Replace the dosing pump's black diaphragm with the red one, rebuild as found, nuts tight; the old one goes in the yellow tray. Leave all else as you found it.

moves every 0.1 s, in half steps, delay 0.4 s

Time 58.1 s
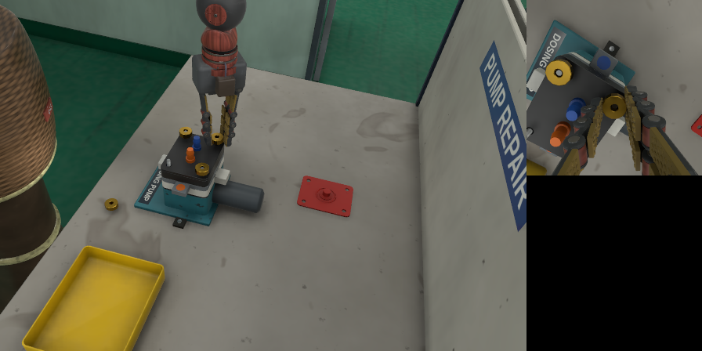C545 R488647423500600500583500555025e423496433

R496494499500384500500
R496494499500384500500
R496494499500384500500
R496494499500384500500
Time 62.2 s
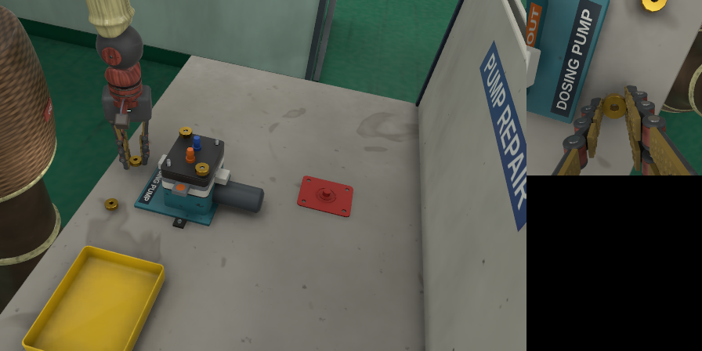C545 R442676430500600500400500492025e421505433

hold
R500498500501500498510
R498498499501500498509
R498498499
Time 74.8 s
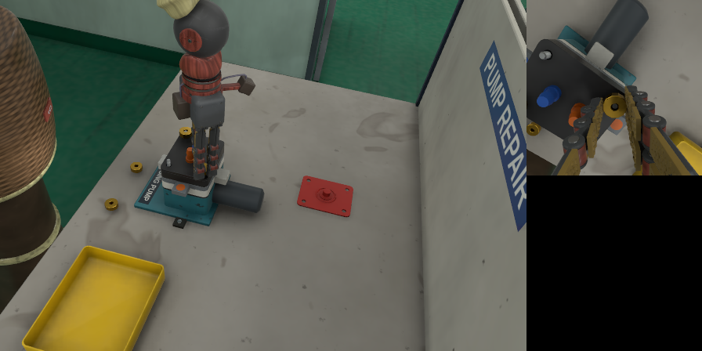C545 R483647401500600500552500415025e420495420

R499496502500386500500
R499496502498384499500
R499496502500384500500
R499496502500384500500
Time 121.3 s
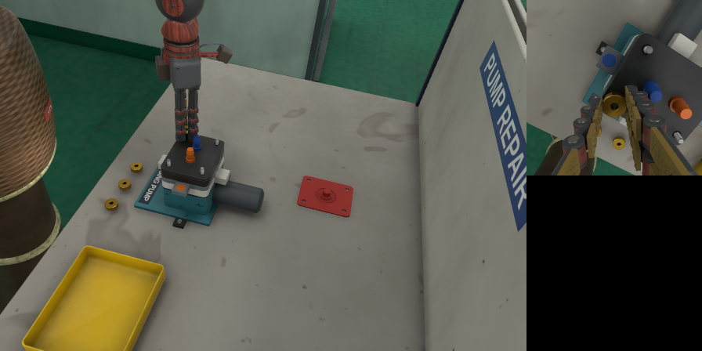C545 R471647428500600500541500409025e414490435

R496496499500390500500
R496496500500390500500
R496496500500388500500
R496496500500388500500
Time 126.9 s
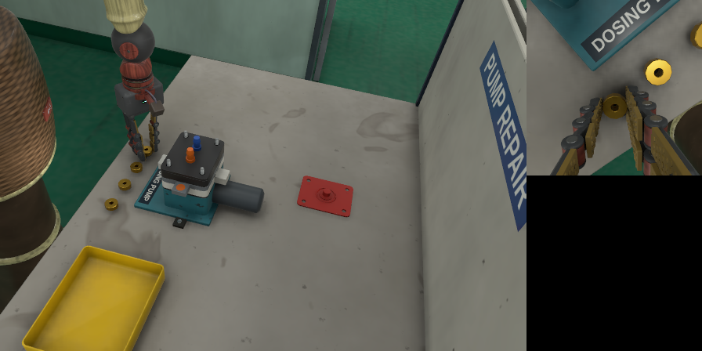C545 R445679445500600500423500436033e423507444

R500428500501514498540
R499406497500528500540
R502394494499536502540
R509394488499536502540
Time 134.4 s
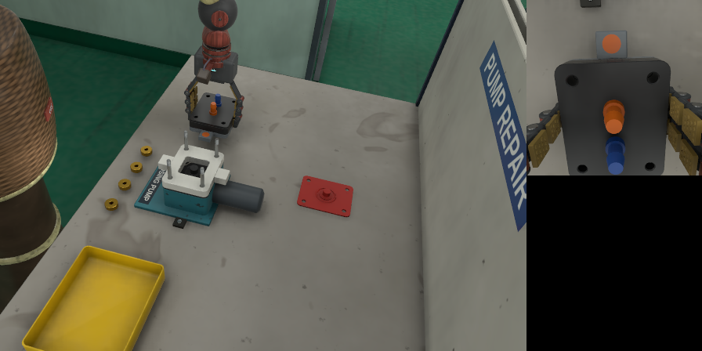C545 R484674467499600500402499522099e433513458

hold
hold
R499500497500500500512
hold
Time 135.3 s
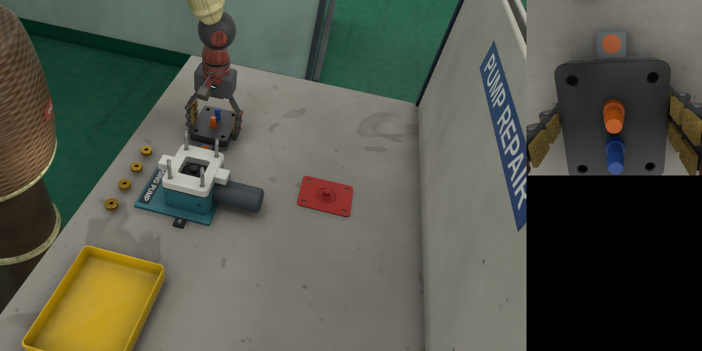C545 R484680467500600500402500522099e436518459

hold
R496492499
R497476497
R499458497
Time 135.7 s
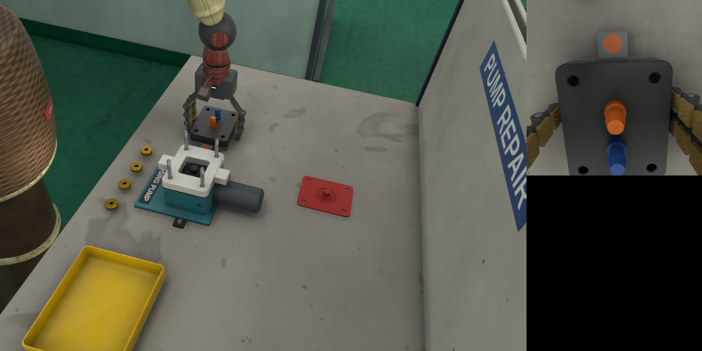C545 R484681467500600500402500522111e436518459

R501440498
R498434499500502500521
R499432497500516500500
R496438494500530500500
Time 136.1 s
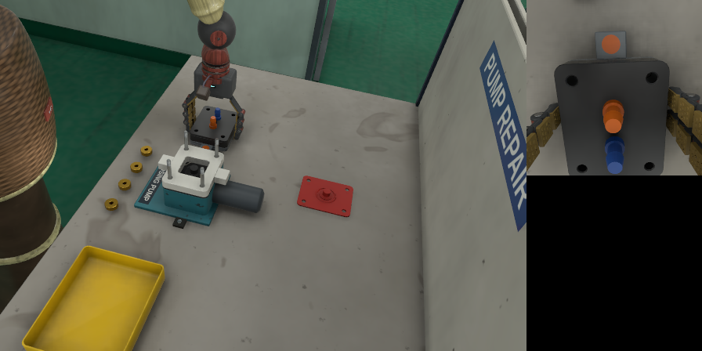C545 R484679467500600500402500522111e435517459

R498440488500538500500
R496442483500540500500
R498444478500540500500
R495448474499538502500
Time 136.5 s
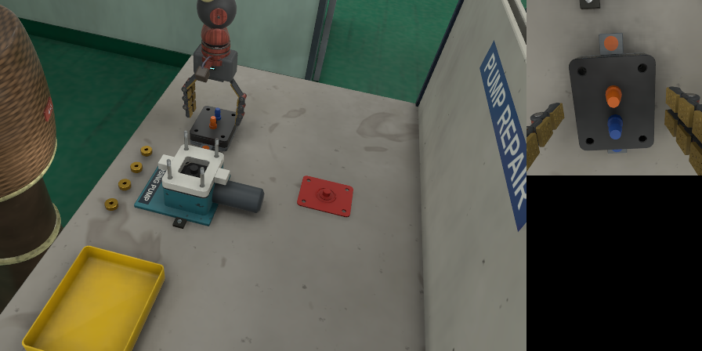C545 R484665467500600500404500529113e429505457

R493452467499538502500
R492456460500538500500
R492462454500538500500
R492468450500538500500
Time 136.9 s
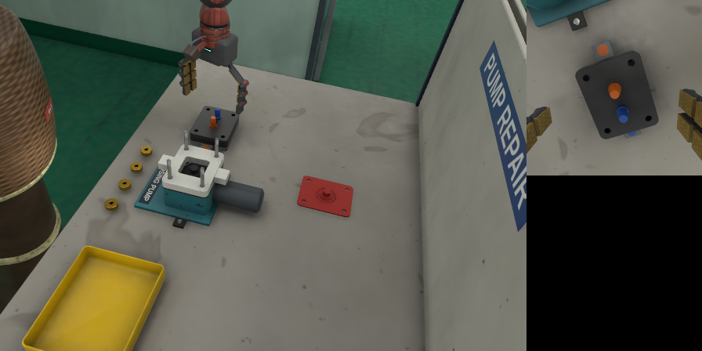C545 R484654464501600500417501556132e423497454

R491474445500538500500
R490482444500540500500
R490486442500540500500
R490490442499538502500
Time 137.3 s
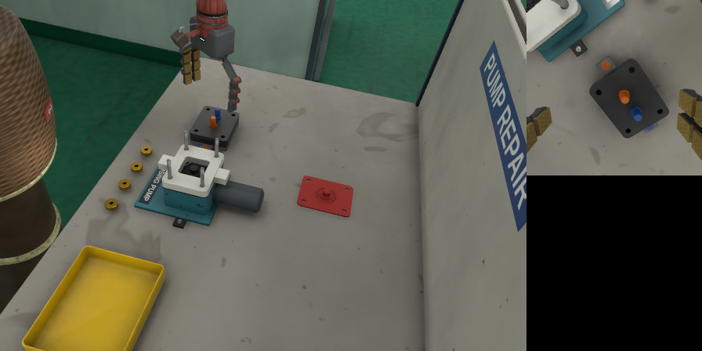C545 R483645455501600500436501576132e419492449

R488494442499538502500
R490496442500538500500
R490498444500538500500
R490496444498538499500
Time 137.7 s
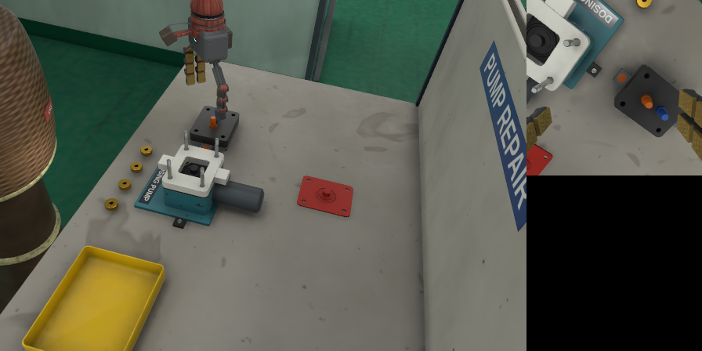C545 R481642444501600500460500592132e417489443

R488496442498538499500
R489496440500538500500
R488500433499538502500
R487504428497536501500
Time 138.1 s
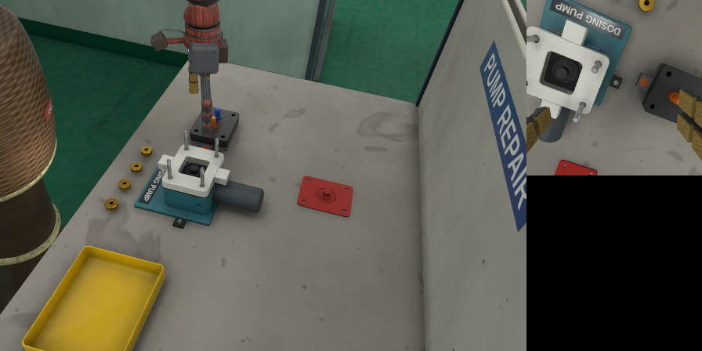C545 R480642433500600501484499599132e416489438

R491518451498524499500
R497532481
R497552501
R499564504
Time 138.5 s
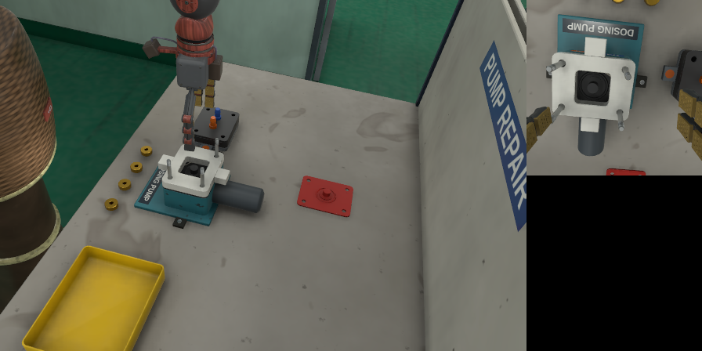C545 R478642418500600500516500599132e415490429

R497562503
R497546501
R498520499
R496504500
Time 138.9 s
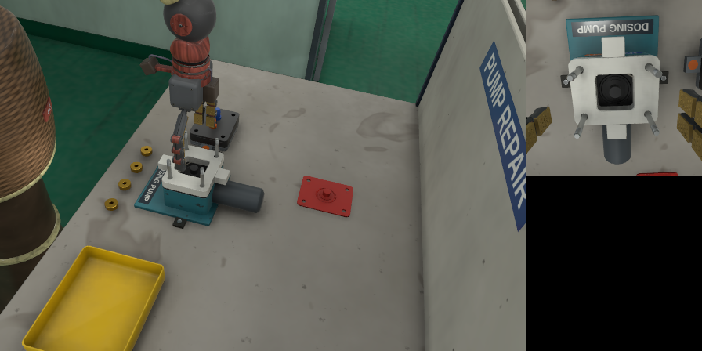C545 R477651414500600500523500597132e421496427

hold
hold
R499508504
R499520504
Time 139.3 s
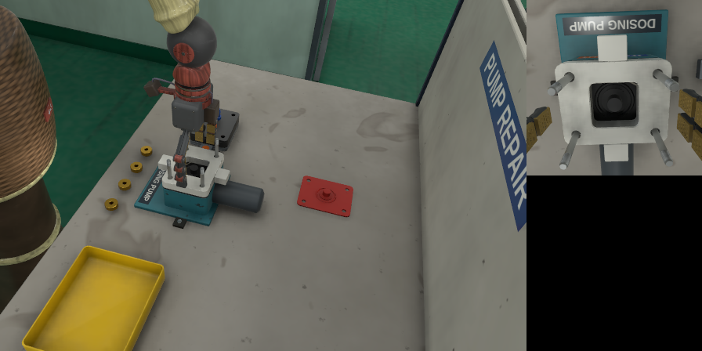C545 R477660414500600500523500597132e424501426

R497520501
R498512499
R497508501
R497508501
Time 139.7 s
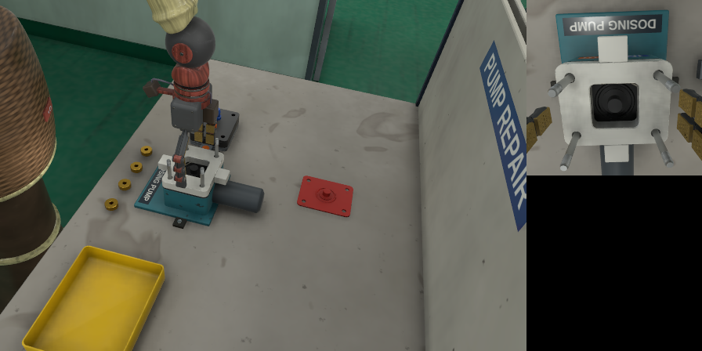C545 R477660414500600500523500597132e424501426

hold
hold
R497496501
R497496501500500500478
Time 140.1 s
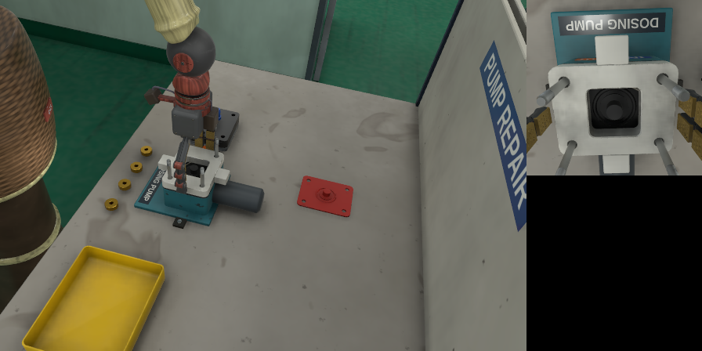C545 R477664414500600500523500597132e426504426

hold
hold
hold
hold
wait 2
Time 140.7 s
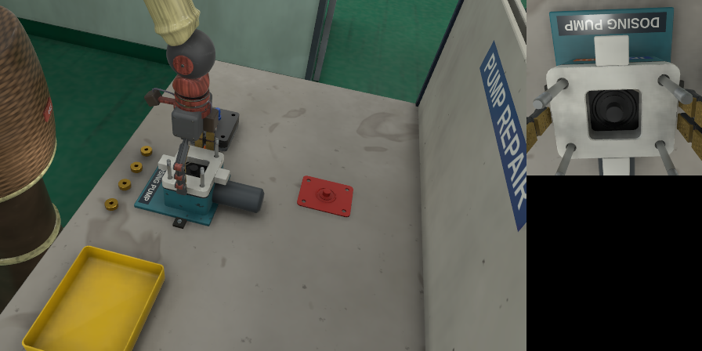C545 R477665414500600500523500597132e426505425

hold
hold
hold
hold
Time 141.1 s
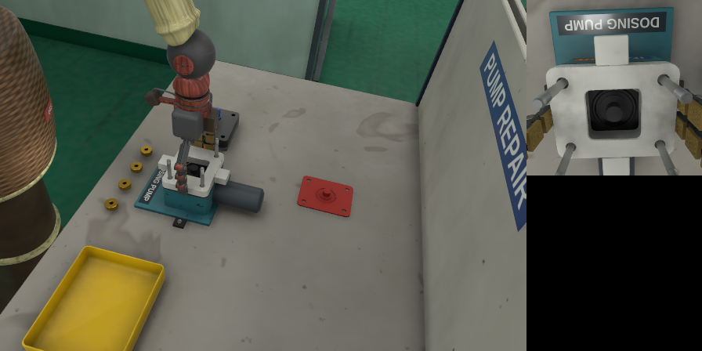C545 R477665414500600500523500597124e426505425

hold
R497478501
R497456501
R497432501
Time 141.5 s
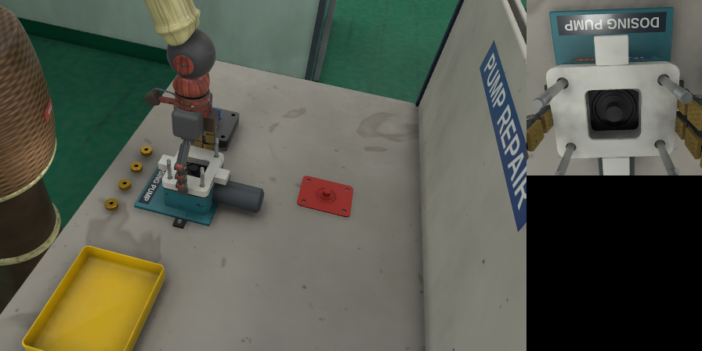C545 R477665414500600500523500597123e426505425

R497422501
R497418501
R501424498
R504442484
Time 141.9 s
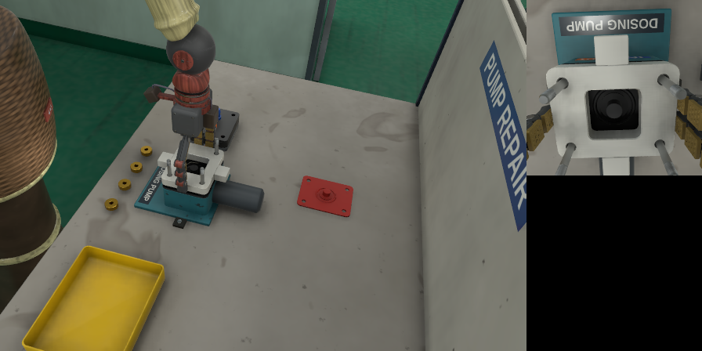C545 R477660414500600500522500597123e423499426

R512460464
R520478437
R527490416
R528496401
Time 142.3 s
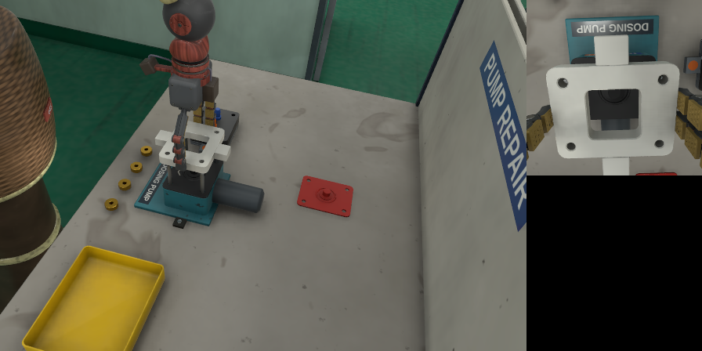C545 R477645414500600500522500597123e416490427

R532496397
R533496395
R532498397
R531506398
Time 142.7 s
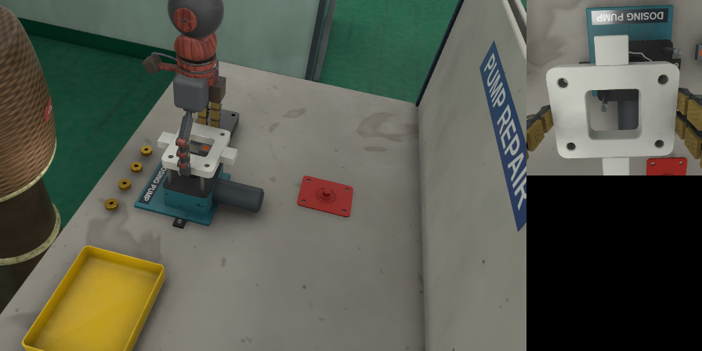C545 R482641400500600501523500597123e417493419

R530520402
R526540411
R522560427
R516580448
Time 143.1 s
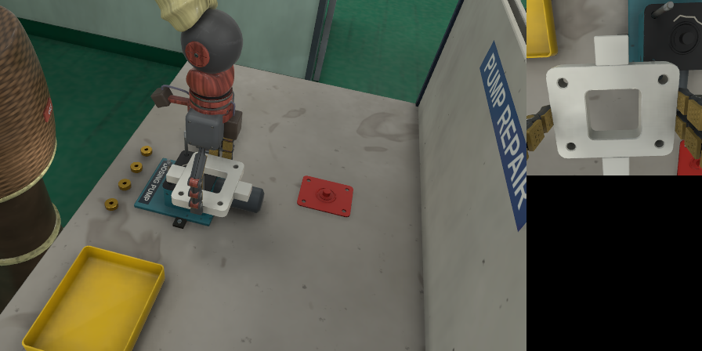C545 R489642380500600501523499597123e420498410

R509594465
R505600483
R501600496
R499584504
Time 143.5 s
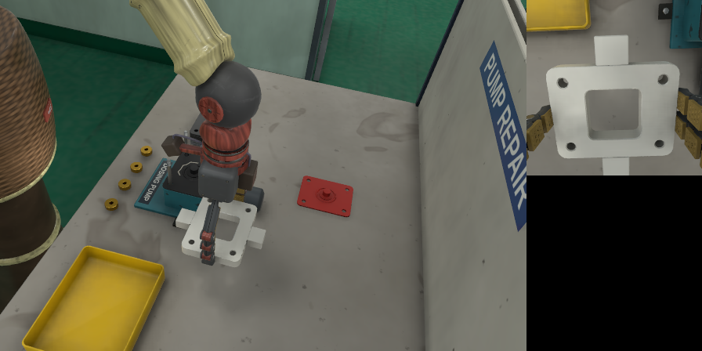C545 R495650361499600501523499597123e426511399

R498562506
R499538504499498497500
R496522505
R497508503
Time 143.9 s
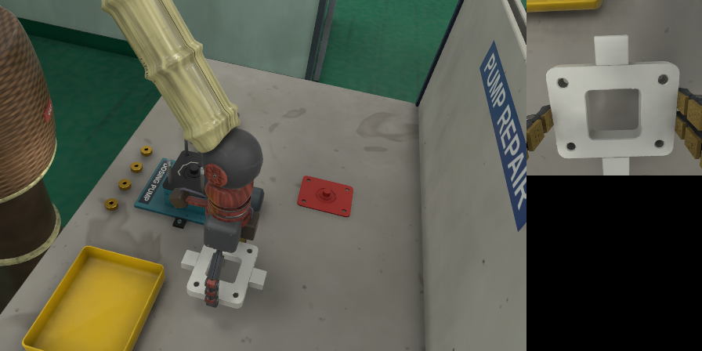C545 R497671355499600500523500597123e432528393

hold
hold
R499500502500500500510
R499500502500500500508
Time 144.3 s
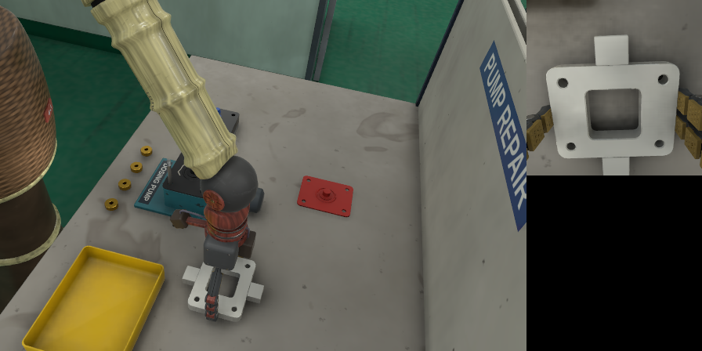C545 R497682356500600500522500598123e435535392

hold
hold
hold
hold
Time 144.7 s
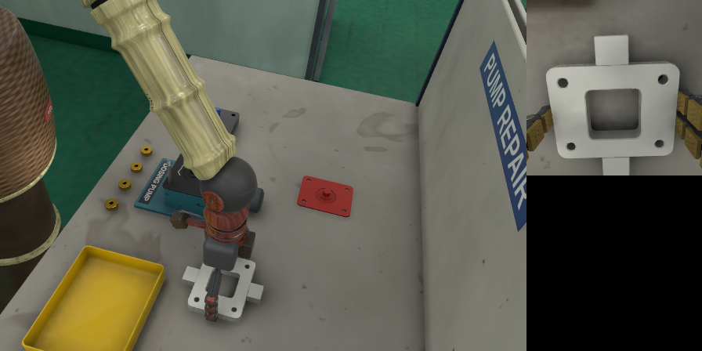C545 R497682356500600500522500598123e435536392

R497484503
R497466503
R497440501
R497418503
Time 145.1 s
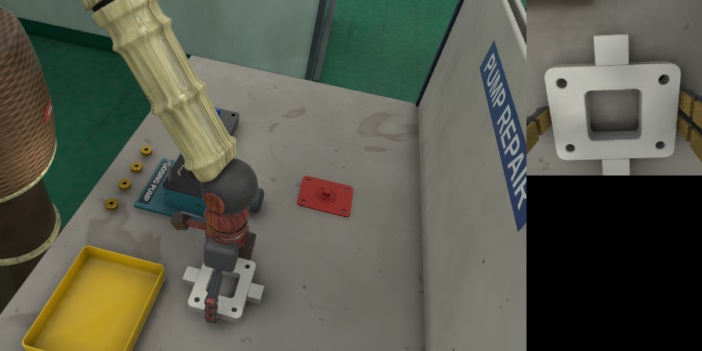C545 R497683355500600500522500598132e435536392

R497400503500500500460
R496394509500500500460
R492394520502500501460
R486400535
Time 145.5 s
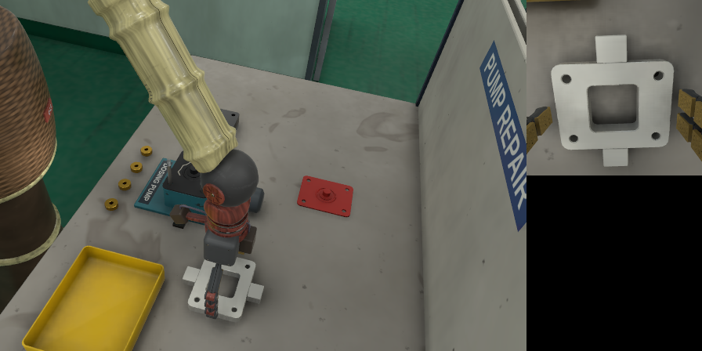C545 R497677356500600500522500598131e433531393

R481412553
R477430570499500502460
R471450585499502502460
R466466596501500503460
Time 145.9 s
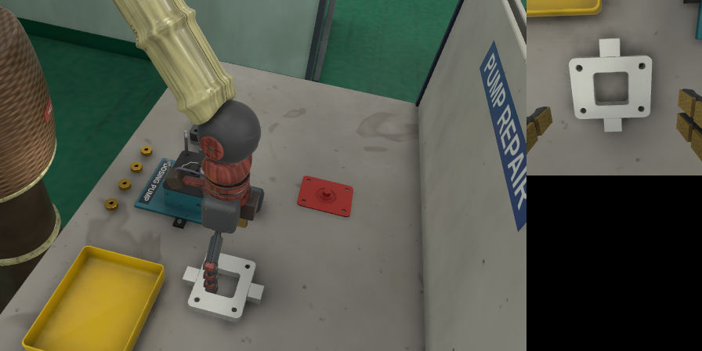C545 R496654358501600500522500598131e426512398

R465480600502500501460
R465492600502500501460
R464496602502500501460
R464498604502500501460
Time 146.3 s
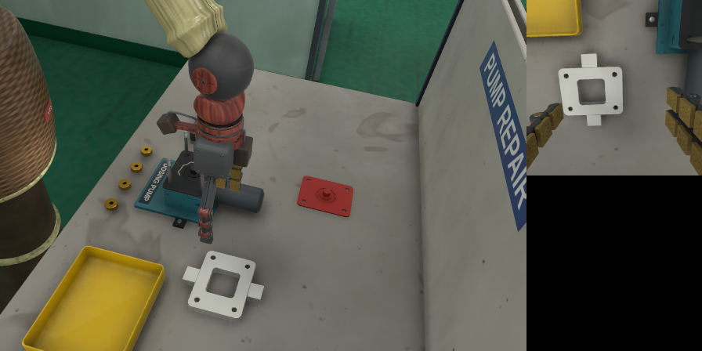C545 R491641373501600499522501597103e420498409

R468496599502500501461
R469498591
R475506574
R481520553
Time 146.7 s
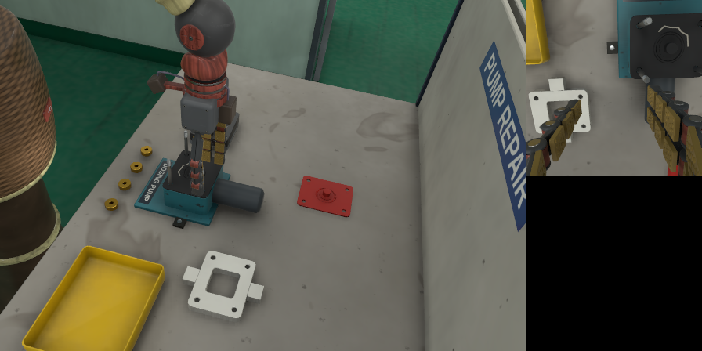C545 R485640392501600499522500598071e417493417

R486538531
R496554511
R497558501
R498550499
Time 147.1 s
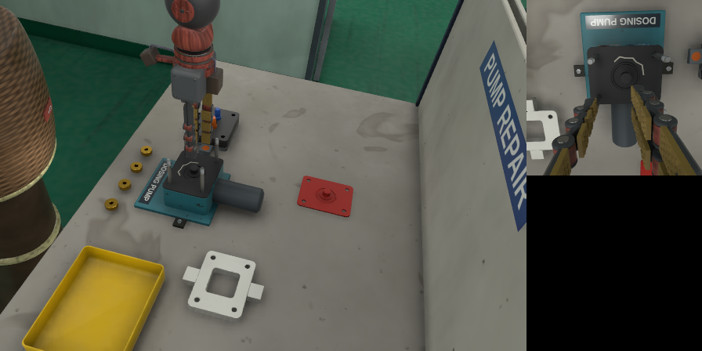C545 R478641412500600500522500598032e415490428

R496530500
R497510501
hold
hold
